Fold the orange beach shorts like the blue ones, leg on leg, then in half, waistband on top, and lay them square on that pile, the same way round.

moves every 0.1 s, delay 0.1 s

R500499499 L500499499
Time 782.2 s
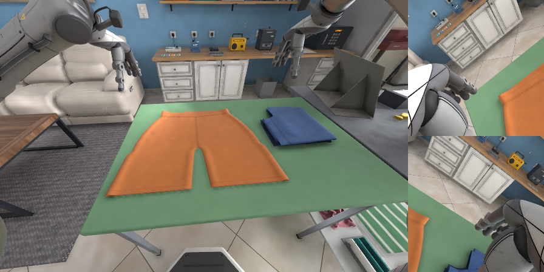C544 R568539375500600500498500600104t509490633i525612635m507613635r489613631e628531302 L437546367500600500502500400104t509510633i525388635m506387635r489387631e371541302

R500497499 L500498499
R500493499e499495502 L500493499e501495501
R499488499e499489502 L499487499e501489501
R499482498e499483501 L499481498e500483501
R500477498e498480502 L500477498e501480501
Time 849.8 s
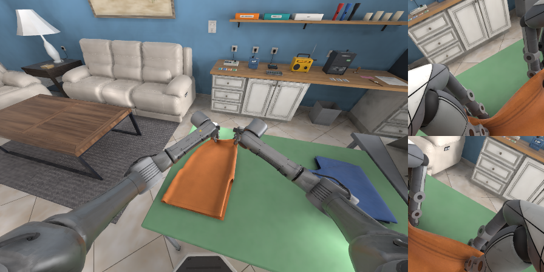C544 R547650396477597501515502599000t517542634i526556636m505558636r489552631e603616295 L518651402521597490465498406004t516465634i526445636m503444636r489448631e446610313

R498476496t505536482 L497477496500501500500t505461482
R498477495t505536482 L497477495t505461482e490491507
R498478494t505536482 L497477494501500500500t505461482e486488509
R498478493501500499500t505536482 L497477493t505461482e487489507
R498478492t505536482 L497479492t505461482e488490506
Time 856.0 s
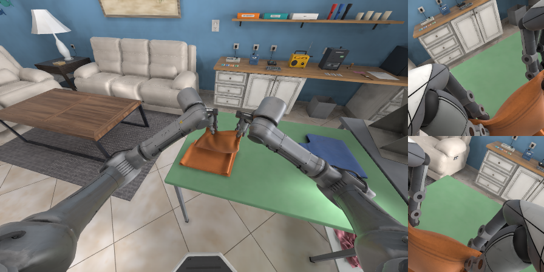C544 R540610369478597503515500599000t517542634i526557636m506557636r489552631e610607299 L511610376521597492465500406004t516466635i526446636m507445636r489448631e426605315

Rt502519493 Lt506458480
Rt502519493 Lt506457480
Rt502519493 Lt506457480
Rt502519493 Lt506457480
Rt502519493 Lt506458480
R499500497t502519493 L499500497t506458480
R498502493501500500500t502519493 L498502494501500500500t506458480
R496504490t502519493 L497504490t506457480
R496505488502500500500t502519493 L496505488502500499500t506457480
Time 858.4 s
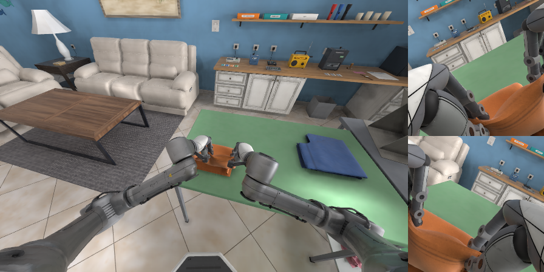C544 R534631348482594527515475596000t517542634i526557637m506557636r489552631e613625274 L506631355530594515465525410004t516465635i526446636m507445637r489448631e413630287

R498514492507500499500t502518493 L497513492507500497500t506458480
R498513493506500499500t502518493 L497512493506500498500t506458480
R498511493506500499500t502518493 L498511493506500498500t506458480
R498510494506500499500t502518493 L498510494505500498500t506458480
R499509495505500499500t502518493 L499509495505500498500t506459480
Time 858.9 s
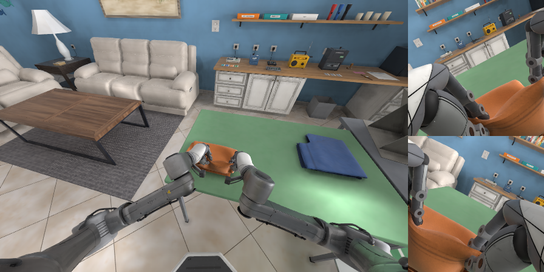C544 R533638344484591538515464592000t517543634i526557637m506557636r489552631e613630264 L505638352533591525467536413004t516465635i526446636m507445637r489448631e410637275

R499508496505500500500t502518493 L499507496505500498500t506459480
R499507497504500500500t502518493 L499506497504500498500t505459480
R499504497503499500500t502518493 L499504498t505459481
Rt502518493 L499502499t505459481
R500500499t502518493 L499500499501500500500t505459481
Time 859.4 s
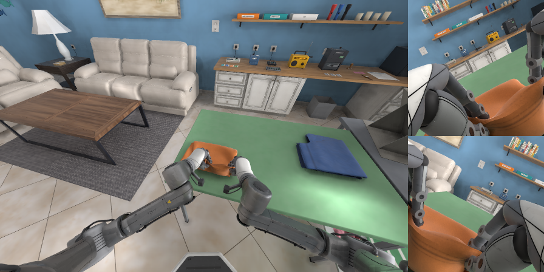C544 R533642343484588545514457589000t517543634i526557637m506557636r489552631e613632258 L505642351536588531468543416003t516464635i526445636m507444637r489448631e410640268

Rt502518493e501498503 Lt505459481
Rt502518493 Lt505459481
Rt502518493 Lt505459481
Rt502518493 Lt505459481
Rt502518494 Lt505459481
Rt502518494 L500500500t505459481
Rt502518493 Lt505459481
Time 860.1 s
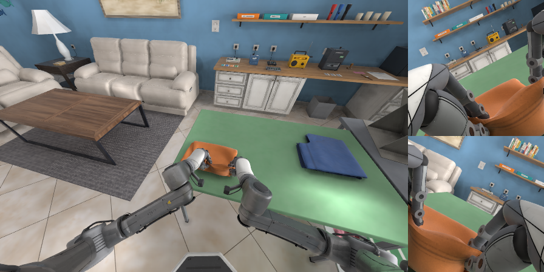C544 R533642343484588545514456589000t517543634i526557637m506557636r489552631e613631258 L505642351536588532468544416003t516464635i526445636m507444637r489448631e410640267

Rt502518493 L499499500t505459481
Rt502518493 Lt505459481
Rt502518493 Lt505459481
R500498500t502518493 L500498500t505459481
R501495502t502518493 L501495502t505459481
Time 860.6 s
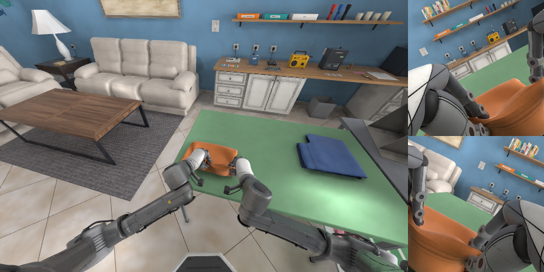C544 R533642343484588545514456589000t517543634i526557637m506557636r489552631e613631258 L505642351536588532468544416003t516464635i526445636m507444637r489448631e410640268

R501490505500501499500t502518493 L501490505t505459481e499494512
R502486508499501500500t502518493 L502486507t505459481
R502485510t502518493 L502484509499500500500t505459481
R503484511499500500500t502518493 L503483511t505459481
R503481513t502518493 L503482512499500500500t505459481
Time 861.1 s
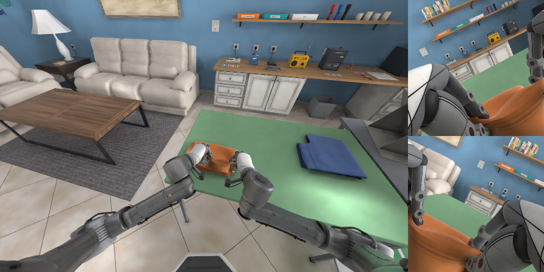C544 R534637347484588544514457589000t517543634i526557637m506557636r489552631e613630262 L506637355536588531468543416003t516464635i526445636m507444637r489448631e410637273

R504480514499500500500t502518493e502489522 L504481513499500501500t505459481
R504480515498500500500t502518493 L504480515498500501500t505459481
R505480517498501500500t502518493 L504479517t505459481
R505479518498501500500t502518493 L505479518498500500500t505459481
R505479519498500500500t502518493 L505479518498500501500t505459481
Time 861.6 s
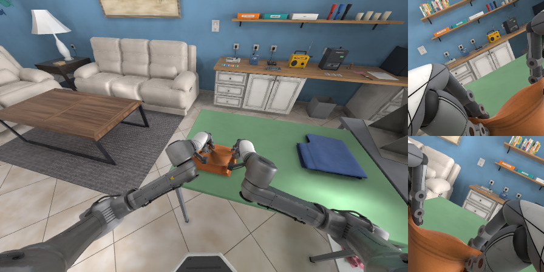C544 R536627355484589542515460591000t517543634i526557637m506557636r489552631e614625273 L508627363535589528467540414004t516464635i526445636m507444637r489448631e413631285

R505479520498500500500t502520492i496483493m500491496 L505478520498500501500t505459481
R506479521498500500500t502518493i496484494m500492496e503482523 L505480521498500501500t505459481
R506480522498500500500t502518493e503481522 L505481522498500501500t505459481
R506482522498500500500t502520492i494485494m500491496e502483520 L505481523t505459481
R506483522498500500500t503524490i494483493m500490495 L506483522499500501500t505459481
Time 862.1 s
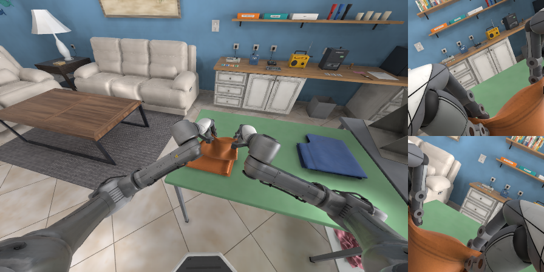C544 R539617367484591537515465592000t517542634i527556636m506557636r489552631e615617284 L511617375534591524467535413004t516464635i526445636m507445637r489448631e418622299

R506483523t503528488i493481492m500489495 L506483522499500501500t505459481
R506484523499500501500t504531486i493479491m500489494 L506484523499500500500t505459481e509479520
R506486522t504534483i492477489m499488493 L505486523499500500500t505459480
R506488522499500500500t505538480i491476488m499487492 L505488522t505459480
R506490521t505537480 L505491520499500500500t505459480
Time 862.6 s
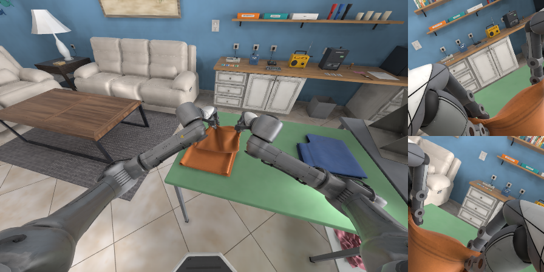C544 R543610379483592535515468593000t517542634i527555636m505556636r489552631e615609292 L515610387533592521466532412004t516464635i526445636m507445637r489448631e423612310

R505494519499500500500t505537481 L504494519t505459481
R505498517t505537481 L504497518t505459481
R504500516t505536481 L503500516t505459480
R503501514t505536481 L503501514t505459480
R503502511t505536481e499497504 L502502511t505459480
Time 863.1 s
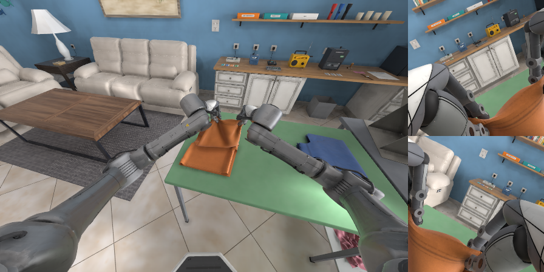C544 R546609390483593533515469594000t517543634i527556636m506557636r489552631e614605297 L518608398532592520466531411004t516465635i526445636m507445637r489448631e428606315

R502501506t504534483i492476489m499487493e500498502 L500501506t505459480
Rt503528487i494480491m499489494e499499501 Lt505459480
Rt503527488m500489495 Lt505459481
Rt502519492i495485494m501492496 Lt505459481
Rt502518493i496486494m501493496 Lt505459480
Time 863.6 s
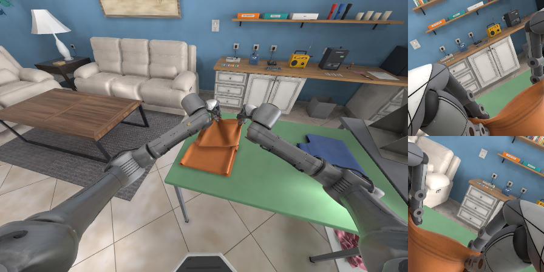C544 R546609392483593533515469594000t517542634i525556636m506556636r489552631e614605297 L518609400533592520466532411004t516465635i526445636m507445637r489448631e429605316

R499499499t502518493 Lt505459480
R499498500t502518493i496485494 L499498500t505459480
R500496503t502518494 L500496504t505459480
R501493507t502518494 L502493508500500501500t505459481
R502492511t502518493 L503492511t505459481
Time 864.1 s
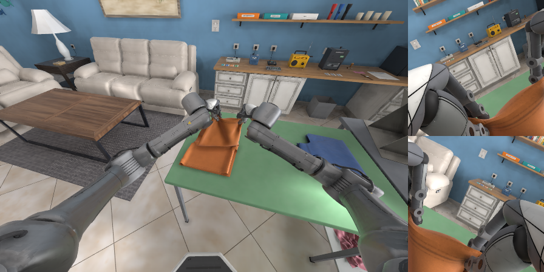C544 R547609394483593533515469594000t517542634i526556636m507557636r489552631e613604298 L519609402532592520466532411004t516465635i526445636m507445637r489448631e430605316

R503492514t502518493 L503493514t505459480
R503493515t502518493 L503493516500499500500t505459480
R503494516t502520493m499492496 L503494517t505459480
R503497516t502519493 L503496517t505459480
R504498517t502519493 L504498517t505459480
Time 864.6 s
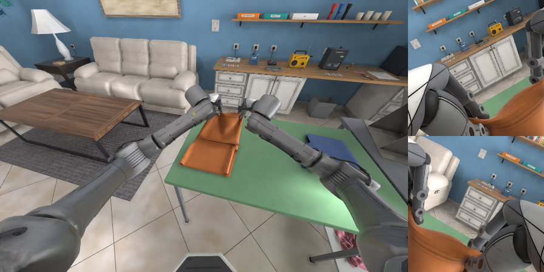C544 R549606402483593533515469594000t517542634i526556636m507557636r489552631e612601302 L521606410531593520466530411004t516465635i526445636m507445637r489448631e435598320

R504499516t502523491i495482493m499491496 L504499516t505459480
R503500514t503527489i495480492m499490495 L503499514t505459480
R503500511t503529487i495479491m500489495 L502499512t505459480
R502499508t502521492i498484494m500493496e498496505 L501499509t505459480
R501499504t502519493i498485494 L500498504t505459480
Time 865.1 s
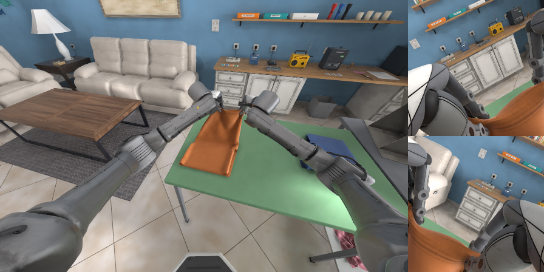C544 R551606410483593533515469594000t517541635i524556636m506556636r489552631e609599305 L523606419531593520466531411004t516465635i526445636m507445637r489448631e441593323

Rt502519493 Lt505459480
Rt502519493 Lt505459480
Rt502520493 Lt505459480
Rt502520493 Lt505459480
Rt502520493 Lt505459480
Rt502520493 Lt505459480
Rt502520493 L498499498t505459480
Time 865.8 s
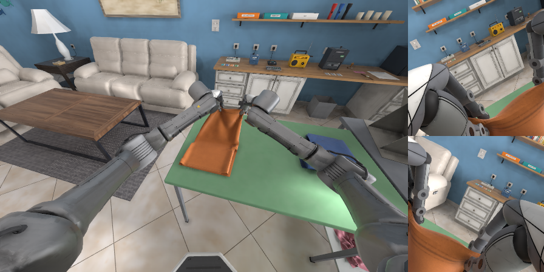C544 R551606411483593533515469594000t517541635i524555636m506556636r489552631e609598305 L523606420531593520466531411004t516465635i526445636m507445637r489448631e442592323

Rt502520493 Lt505459480
Rt502520493 Lt505459480
Rt502520493 Lt505459480
Rt502520493 Lt505459480
R499501496t502520493 L498500496t505459480
R498503493500500501500t502520493 L497503493t505459480
R497505490t502520493 L496505490t505459480
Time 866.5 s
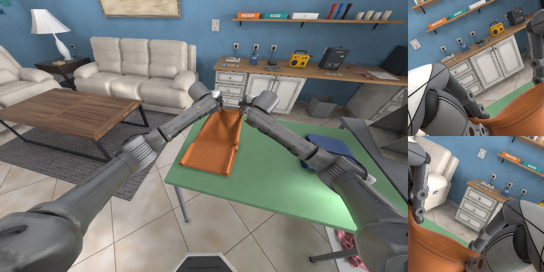C544 R551607410483593533515469594000t517541635i524555636m506556636r489552631e610598305 L523607419532593520466531411004t516465635i526445636m507445637r489448631e441593323

R496506488t502520493 L496506489t505459480
R495507486t502520493 L496507487t505459480
R495508486t502520493 L496508485500501500500t505459480e491508495
R495508485t502520493 L495509484t505459480
R495509483t502520493 L494509483t505459480
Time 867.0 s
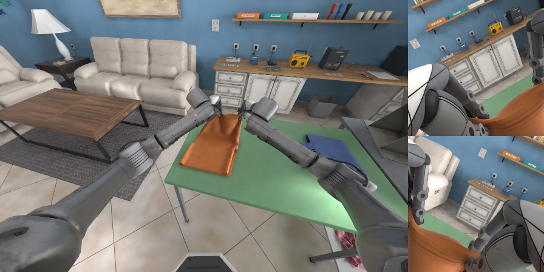C544 R549611404482592533515469594000t517541635i524555636m506556636r489552631e611603301 L521611413531593521466531411004t516465635i526445636m507445637r489448631e437599320

R495509481501500500500t502520493 L494509482501500500500t505459480
R495509481502500500500t502520493 L494508481t505459480
R494509480502500499500t502520493 L494510480501500499500t505459480
R494510480502500499500t502520493 L494510479502500499500t505459481
R494511480502500499500t502520493e502510488 L494511480502500499500t505459481
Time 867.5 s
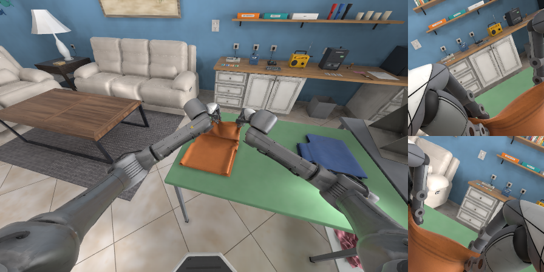C544 R547617395483592536515466593000t517541635i524555636m506556636r489552631e612609295 L519617403532592523467533412004t516464635i526445636m507445637r489448631e431607315

R494512481502500500500t502520493e502511488 L494512481502501499500t505459480
R494513481503500500500t502520493e501513486 L494513481503501499500t505459480
R494514482503500499500t502520493 L494514482503500499500t505459481
R494514482503500499500t502520493 L495514482503500499500t505459481
R495514482503500499500t502520493 L495514482503500499500t505459481
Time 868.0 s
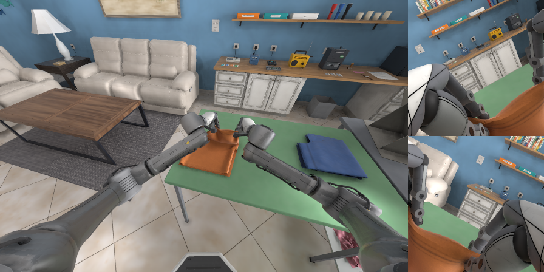C544 R544624385483590541515462591000t517541635i524555636m506556636r489552631e613615287 L516624394534590527467538414004t516464635i526445636m507444637r489448631e427617306

R495513483503500499500t502520493 L495513483503500498500t505459481
R495512484503500499500t502520493 L495513484503500498500t505459481
R495512485503500500500t502520493 L495512485t505459481
R495512485503500500500t502520493 L495511485502501499500t505459481
R496510486t502520493 L496510486503501499500t505459481
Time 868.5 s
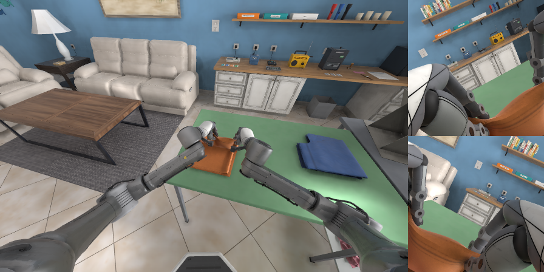C544 R542631378484588546515456589000t517541635i524555636m506556636r489552631e612623279 L514631386536588531468543416004t516464635i526445636m507444637r489448631e424626296

R496509488502500499500t502520493 L496509487t505459481
R497508489502500499500t502520493 L497507489502500500500t505459481
R497507490502500500500t502520493 L497507491t505459481
R498504493t502520493 L497504494501500499500t505459481e497503495
Rt502520493 L498501497t505459481e497500499
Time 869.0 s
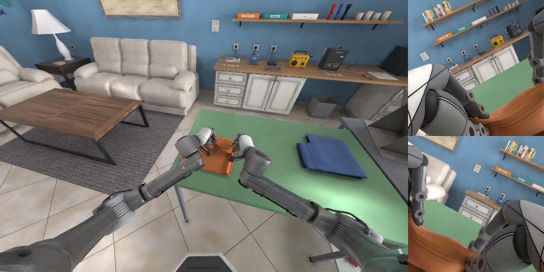C544 R540636372485586549515453587000t517541635i524555636m506556636r489552631e611627272 L513636381537587534468546417004t516464635i526445636m507444637r489448631e422631289

Rt502520493 Lt505459481
Rt502520493 Lt505459481
Rt502520493 Lt505459481
R499498497t502520493 L499498497t505459481
R498499494501499499500t502520493 L498498493501500500500t505459481
R497499490t502520493e502500497 L497499490t505459481
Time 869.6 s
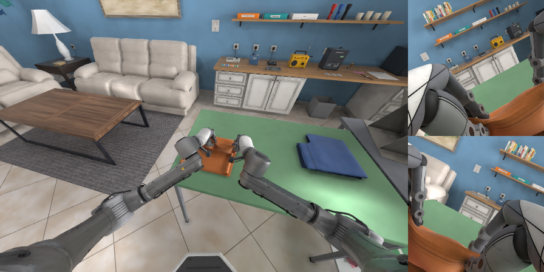C544 R540636372485586549515453587000t517541635i524555636m506556636r489552631e611628271 L512636380537586534468547418004t516464635i526445636m507444637r489448631e421632288

R497499487501500500500t502520493e502501495 L496500487501500499500t505459481
R497499486502500500500t502520493 L496500485502500499500t505459481
R496499484502500499500t502520493 L496499484t505459481
R495499483502500499500t502520493 L495500483502500499500t505459481
R495500483t502520493 L495500482t505459481
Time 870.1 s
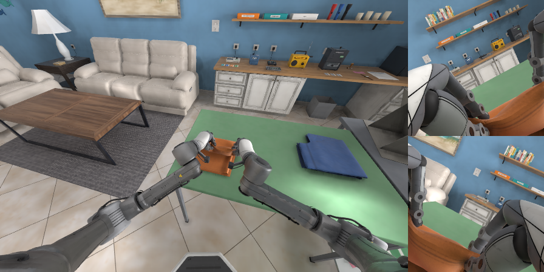C544 R539636366485585551513451586000t517541635i524555636m506556636r489552631e611629267 L511636374538585536469549419004t516464635i526445636m507444637r489448631e419635283

R495501483501500499500t502520493 L495501482502500499500t505459481
R496502484502500499500t502520493 L496501483t505459481
R496502485t502520493e500503490 L496502484502500500500t505459481
R496502485501500500500t502520493e501502491 L496503485t505459481
R496503487501500500500t502520493 L496502487501500499500t505459481
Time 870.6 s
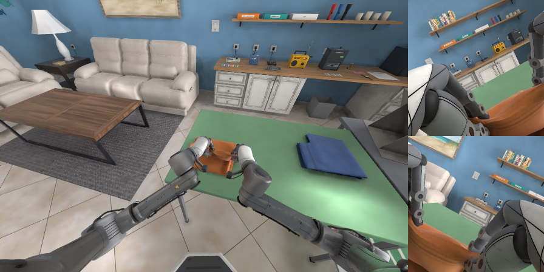C544 R537637358486583553513448585000t517541635i524555636m506555636r489552631e611632261 L509637365539583539469552420003t516464635i526445636m507444637r489448631e417639274

R496502489t502520493 L496502489t505459481
R497501492t502520493 L497501493t505459481
Rt502520493 L499500496501500500500t505459481
Rt502520493 Lt505459481
Rt502520493 Lt505459481
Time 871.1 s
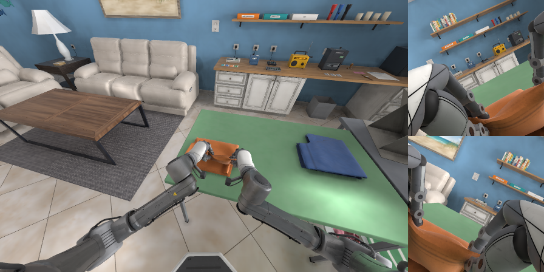C544 R536638353486583554513447584000t517541635i524555636m506555636r489552631e610634257 L508638361539583540470553421003t516464635i526445636m507444637r489448631e416641269

Rt502520493 Lt505459481
Rt502520493 Lt505459481
R500500499501500500500t502520493 L499499499t505459481
R499502497502500499500t502520493 L498501497501500500500t505459481
R498504494503500499500t502520493 L498504494502500499500t505459481
R498506492504500500500t502520493 L497507492503500498500t505459481
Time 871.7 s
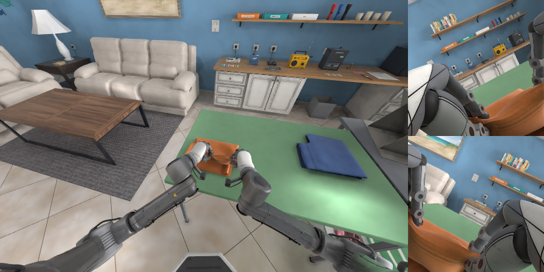C544 R535639353486582555513446583000t517541635i524555636m506555636r489552631e610634256 L507639360539582541470554421003t516464635i526445636m507444637r489448631e416641269

R498508491504500500500t502520493 L497508491504500498500t505459481
R497509490504500499500t502520493 L497509490504500499500t505459481e499506482
R497510490505500499500t502520493 L497510490504500498500t505459481e499506480
R498511491505500499500t502520493 L496511490505500498500t505459481
R498510490505500499500t502520493 L497510491505500498500t505459481
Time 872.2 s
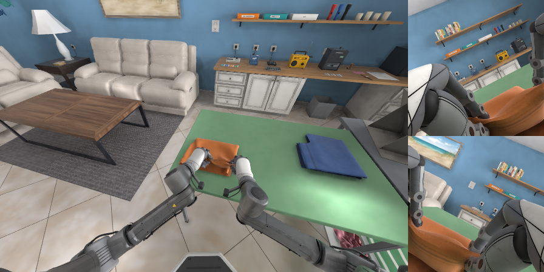C544 R534643348487577562512439579000t517541635i524555636m506555636r489552631e609636249 L506644356542578547472560425003t516464635i526445636m507444637r489448631e416645259

R498509491505500500500t502520493 L498509491505500498500t505459481
R498509492505500500500t502520493 L498508492504500498500t505459481
R498508493504499499500t502520493 L497507493503500499500t505460481
R498506494t502520493 L498505494503500499500t505460481
R498503496501500500500t502520493 L499503497t505460481
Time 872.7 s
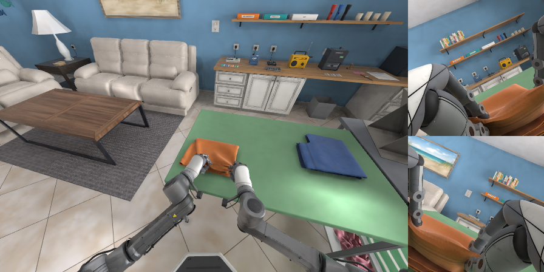C544 R533648345488573568511433574000t517541635i524555636m506556636r489552631e608638242 L505648353544573552473566430003t516464635i526445636m507444637r489448631e418648248

Rt502520493 Lt505460481
Rt502520493 Lt505460481
Rt502520493 L499499499t505460481
Rt502520493 Lt505460481
Rt502520493 Lt505460481
Rt501515495i499491497m501497498r500504501 Lt504465484i494520491m499511493r500497501
R500498498499500500500t498497499i502509502m501514501r500517503 L499498498499500501500t500488495i499497500m500492499r499486502
R500497498498500500500t496475500i501528502m501529501r500536502 L499497497498500501500t496518500i501473501m500474501r500467502
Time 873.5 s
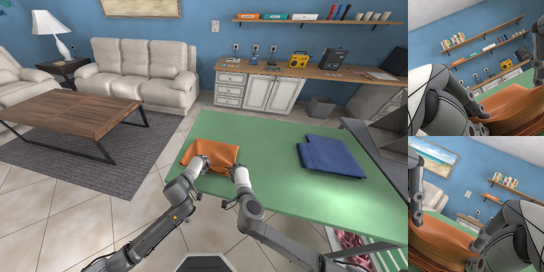C544 R533649345488572568511433573000t517541635i525555636m506556636r489552631e608638241 L505649352544573553474567430004t516464635i526444636m507444637r489447631e419648245

R499497497497500501500t495468499i500534500m500531499r500536500e502499505 L499497497497500501500t495531500i500466500m499466499r500466500
R498497497497500501500t495471499i499531497m500522498r500523498e502499505 L500498497497500501500t494535500i499470498m499471498
R499498498497500500500t498486499m500513499r500510498 L500498498498500501500t497517499i498483498m500485498r500490498
R499497498497500500500t499496500i499507499r500504498 L499498498498500501500t500503499m500496499r500494499
R499497497m500503500 L499497497497500501500i500498500r500496499
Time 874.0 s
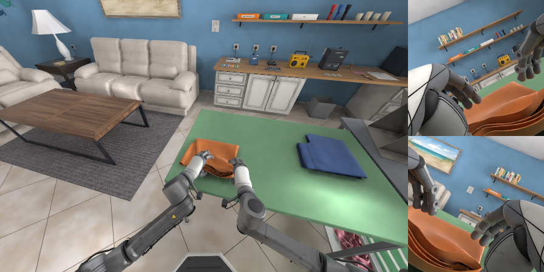C544 R533648343487575564512437576067t512508634i525592636m507590635r488592632e608638242 L505648351543576550472563428071t511494634i525408636m506406636r489410632e417647248

R499498497498500500500t500501500 L499497497497500501500
R499498497497500501500 L499498497
R499497498497500501500 L499498497498500501500
R500497498497500500500 L499497497497500501500
R500498497497500500500 L500497498497500501500
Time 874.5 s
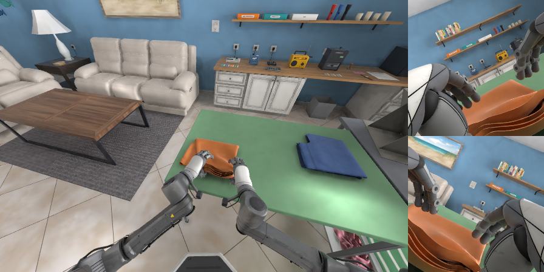C544 R533647342486578561512441579069t512508634i525594636m507593635r488594631e608638243 L504647350541579546471559425070t512492634i525406636m506406635r489406631e415646251

R499498497497500500500 L499498498497500501500
R499498497 L499498497
R499497498498500500500 L499498497498501501500
R499497498497501501500 L500498497497500501500
R499497498497501501500 L500497498497500501500
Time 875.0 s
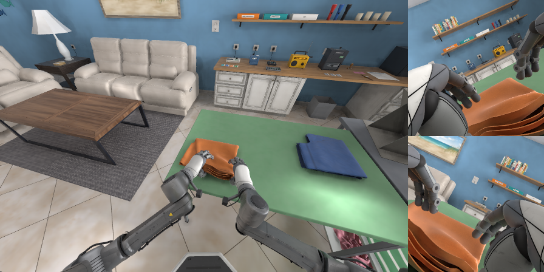C544 R533647341486581557512445582069t512508634i525594636m507593635r488594631e608638244 L504647349540581542470555422070t512492634i525406636m506406635r489406631e413645254

R499498497497500500500 L499497498498500501500
R499498497497500500500 L499497498498500501500
R499497497 L499498497497500501500
R499497498498500500500 L499498497497500501500
R499498498497500500500 L499498497498500501500
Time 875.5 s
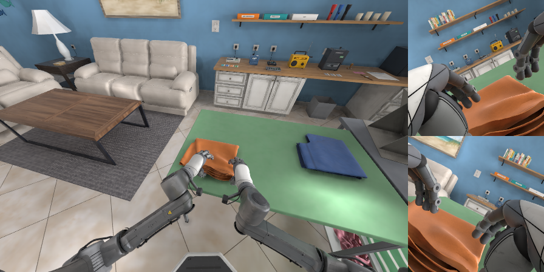C544 R532646340485584553513449585069t512508634i525594636m507593635r488594631e607638245 L504646348539584538469551419070t512492634i525406636m506406635r489406631e412644256

R499498498497500501500 L500497498498500501500
R499498497498500501500 L500498498498500501500
R500498498499500500500
R500499499 L499499499
L499499499
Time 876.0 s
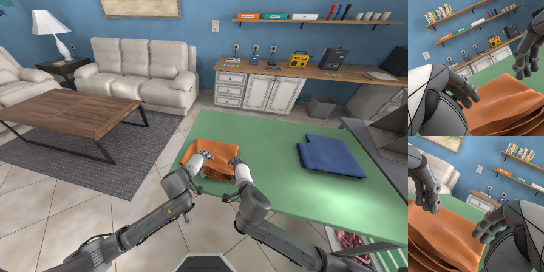C544 R532645339485586549514453587069t512508634i525594636m507593635r488594631e607638246 L504645347537586535469547418070t512492634i525406636m506406635r489406631e411644258

hold
R499496499499500500500t500503500i500498500m500496500r500496500 L500496499499500500500t501496500i500502500m500504500r500504500
R499490498498500500500t501504500i500496500m500495500r500495500 L499490498498500501500t501494501i500504500m500505500r500505500e496495511
R499485497497500500500m500495500r500495500 L499485498497500501500m500505500r500505500e495493516
R499482497496500501500t501504500i500496500 L499482498497500501500t500497500i500504500
